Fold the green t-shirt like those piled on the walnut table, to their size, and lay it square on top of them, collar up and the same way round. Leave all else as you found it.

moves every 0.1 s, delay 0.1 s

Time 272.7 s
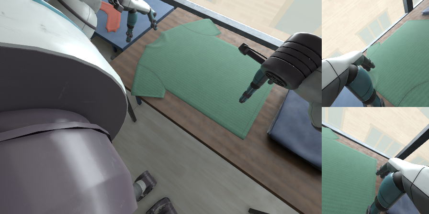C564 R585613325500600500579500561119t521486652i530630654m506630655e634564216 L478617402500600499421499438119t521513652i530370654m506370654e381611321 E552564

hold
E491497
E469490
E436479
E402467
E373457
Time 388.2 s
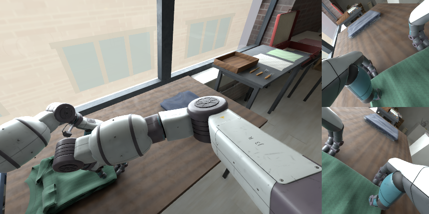C540 R444663331489599493583513554035t521532653i530586654m506587654e536581333 L419664372489599493417487446037t521470653i530412654m506413654e357601262 E495540

R497501498502500497500i500486496 L497501498501500498500m500508498
R497502498502500497500t501514496i500490498m501493499 L497502498502500498500t502483495i499511497m500507498
R497502499502500498500t501511497i500491498 L497502498502500498500i499510498m500506499
R497502498501500498500t501512496i500490497m500495499 L497503498502500497500t501489496m500506499
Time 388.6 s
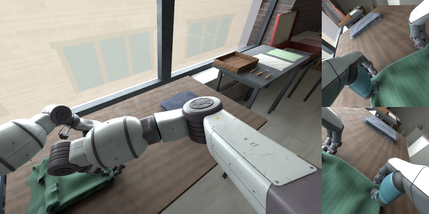C540 R443663330493600495583509555006t523550649i530574652m506578652e532581332 L418664371492600495417491445006t523449648i530424652m506422652e355601259 E495540

R497502498501500497500t501513496i499488497m500494499 L496503498501500497500t501488496i500512497m500506499
R496503498t501514495i499487496m500493499 L496503498501500498500t501487496i500513496m500506499
R497503499501500499500 Li500514496m500506499
Rt501515494i500485495m500493498 Lt502486495i500515495m500507498
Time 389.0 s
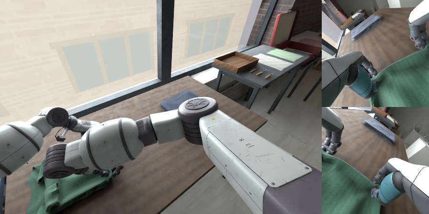C540 R442663330496600497584506555004t523551649i529575653m506576653e529582331 L417664371496600497417495445004t522448649i530424653m506424653e354601257 E495540

R500502500 Lm500507498
Lt502485495i500516495m500507498
Rt501516494i500484495m500494498
R499503500 Lm501507497
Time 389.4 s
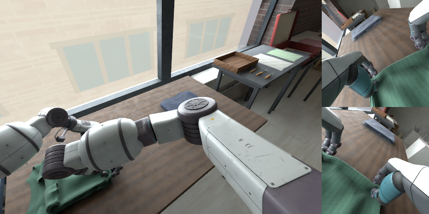C540 R442663330496600497584505555004t523550650i530574653m506574653e529582331 L417664371496600497417495445003t523448649i530425654m506426653e354601257 E495540

Rt501517494m501493498 Lt502483494i499517494m501509497
Ri499484494
Rt501518493
Ri499483494m500493497 Lt502483493i499518494
R499500500i500483494 L498501500
R499495499500499499500e499504499 L497495499501500499500i499518493m500509496
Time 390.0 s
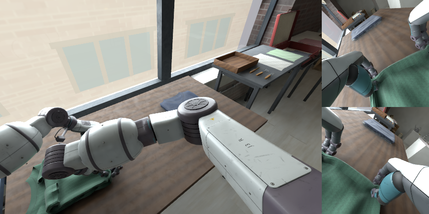C540 R442663330496600497584505555003t523550650i529574654m506573653e529581331 L417664371496600497417495445002t523448650i530425655m506426654e354601257 E495540

R499489499501499498500t501519493e499506498 L497489499501499498500t502482493i499518493
R498485499502499497500m501493498e496500499 L496485498502499497500i499518493m500509496
R499482499502499497500i500483494e492485503 L496481498502499497500
R499480498502498497500i500482493e489473506 L496480497502499497500
